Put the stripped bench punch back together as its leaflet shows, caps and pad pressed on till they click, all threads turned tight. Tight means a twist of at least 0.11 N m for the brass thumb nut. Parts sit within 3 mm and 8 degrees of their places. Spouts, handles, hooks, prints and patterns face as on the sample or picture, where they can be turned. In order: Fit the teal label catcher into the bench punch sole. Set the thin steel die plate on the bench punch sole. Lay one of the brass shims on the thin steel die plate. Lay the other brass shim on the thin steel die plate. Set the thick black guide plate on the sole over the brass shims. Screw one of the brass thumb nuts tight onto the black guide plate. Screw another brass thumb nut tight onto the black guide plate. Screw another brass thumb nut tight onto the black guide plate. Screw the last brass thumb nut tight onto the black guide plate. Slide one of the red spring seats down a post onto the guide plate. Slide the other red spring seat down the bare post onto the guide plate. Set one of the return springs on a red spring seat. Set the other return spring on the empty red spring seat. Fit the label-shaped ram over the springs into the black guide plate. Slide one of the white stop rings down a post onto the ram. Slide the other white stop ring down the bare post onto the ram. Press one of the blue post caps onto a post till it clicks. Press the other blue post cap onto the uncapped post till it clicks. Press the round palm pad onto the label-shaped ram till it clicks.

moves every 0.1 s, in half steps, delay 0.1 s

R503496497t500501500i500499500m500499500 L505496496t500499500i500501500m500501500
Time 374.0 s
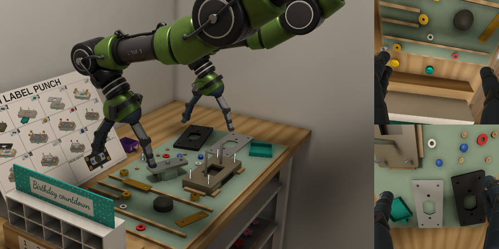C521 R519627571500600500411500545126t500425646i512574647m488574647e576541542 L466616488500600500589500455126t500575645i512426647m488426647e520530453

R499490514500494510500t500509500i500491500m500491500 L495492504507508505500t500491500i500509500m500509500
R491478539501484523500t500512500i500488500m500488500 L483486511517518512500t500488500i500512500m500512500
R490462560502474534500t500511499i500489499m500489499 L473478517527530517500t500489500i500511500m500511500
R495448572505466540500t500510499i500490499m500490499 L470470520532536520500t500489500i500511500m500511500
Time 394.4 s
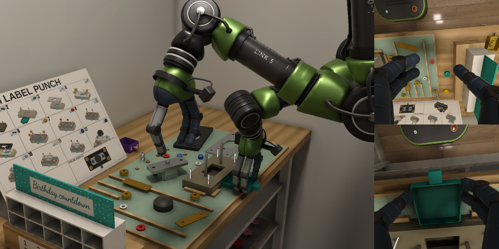C521 R545651522499600499448498415066t500458645i512542646m488542646e613568534 L496592452500600500434500425049t500534645i512467647m488467647e583566435

hold
hold
hold
R493500504
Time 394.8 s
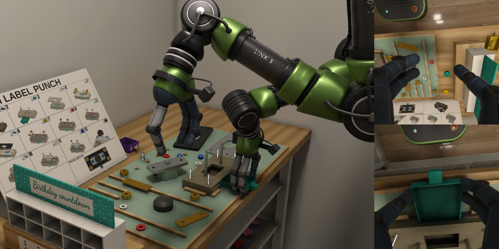C521 R544651522499600499448498415066t500458645i512542646m488542646e613568534 L496592452500600500434500425049t500534645i512467647m488467647e583566434

R485500509
R478498514
R475498517
R475498517
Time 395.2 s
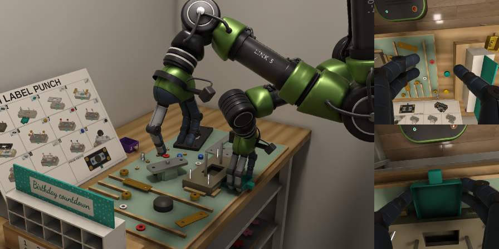C521 R541651524499600498448498415066t500458645i512542646m488542646e611568534 L496592452500600500434500425049t500534645i512467647m488467647e583566435

R479498515
R487500510501500502500
hold
hold
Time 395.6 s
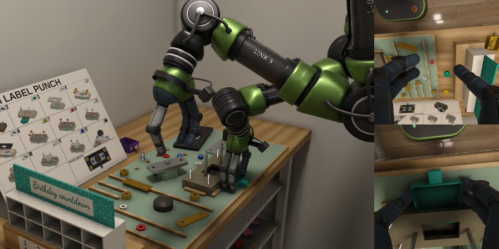C521 R537651526499600499448498415066t500458645i512542646m488542646e608567533 L496592452500600500434500425049t500534645i512467647m488467647e583566435

hold
Rt500513499i500489499m500489499
Rt500504500i500496500m500496500
Rt500499500i500501500m500501500
Rt500498500i500502500m500502500
Rt500497500i500503500m500503500
Rt500496500i500504500m500504500
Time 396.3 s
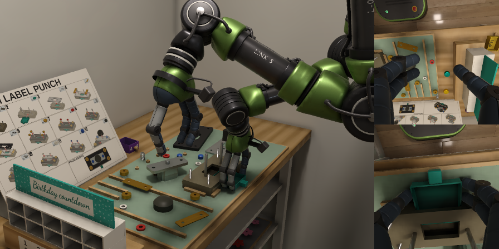C521 R537651526499600499448498415071t500456645i512544646m488544647e608567533 L496592452500600500434500425049t500534645i512467647m488467647e583566435

Rt500495500i500505500m500505500
Ri500503500m500503500
hold
hold
hold
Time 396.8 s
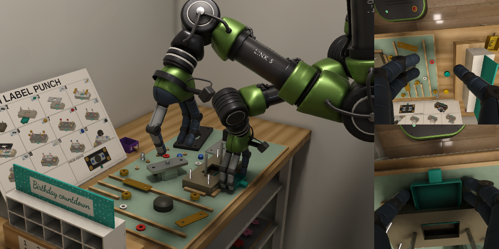C521 R537651526499600499448498415080t500451645i512548647m488548647e608567533 L496592452500600500434500425049t500534645i512467647m488467647e583566435

hold
R514498492
R526498484502500499500
R535498476502500496500
R541498475t500505500i500496500m500496500
R547500476t500506500i500495500m500495500
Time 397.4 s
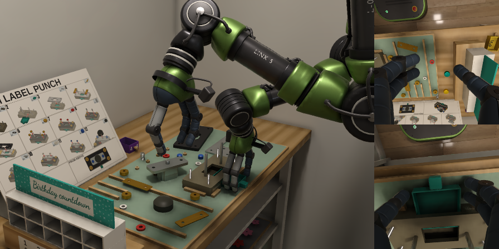C521 R540651524499600500448499415080t500451645i512548647m488548647e609567533 L496592452500600500434500425049t500534645i512467647m488467647e583566434

R550500482502502499500t500506500i500495500m500495500
R551502492t500505500i500495500m500495500
R547502504t500509500i500494500m500494500
R540504520t500502500i500497500m500497500
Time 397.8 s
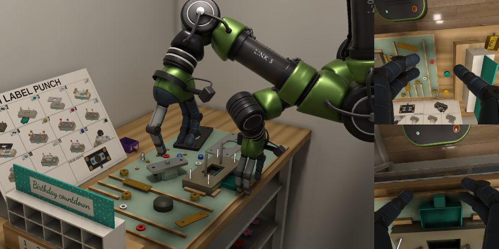C521 R548651521500600501447501415068t500457645i512543647m488543647e615568534 L496592452500600500434501425049t500534645i512467647m488467647e583566434

R531502532i500499500m500499500
R517502536
R502500534
R484500528
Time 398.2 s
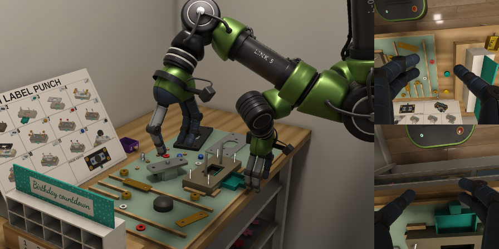C521 R553652525501600500447501415063t500460645i512540647m488540647e621568537 L496592452500600500434500425049t500534645i512467647m488467647e583566435

R475500525
R469500521
R470500520
R473500517
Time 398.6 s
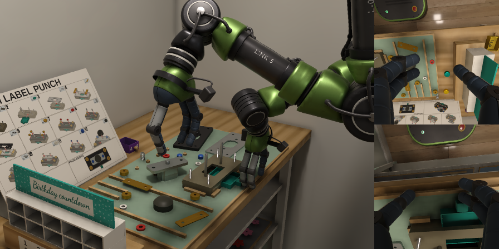C521 R551652529501600500447501415063t500459645i512540647m488540647e619568536 L496592452500600500434500425049t500534645i512467647m488467647e583566435

R477498516
R482498513
R486498508
R498498501
